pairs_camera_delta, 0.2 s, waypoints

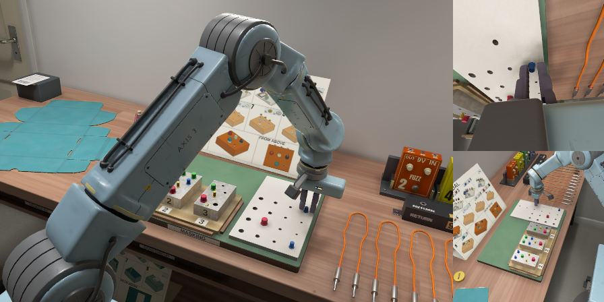R 188 128 913, -7 87 48, 91 25 -32, 14. Base. Camera 1441, 6 -88 -47

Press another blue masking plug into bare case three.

position x=+0 y=+3 z=+1 rotation rx=+0.0 ry=-0.2 rz=+0.5 grip=-14 | base forward=+0 left=+0 turn_left=+0.0
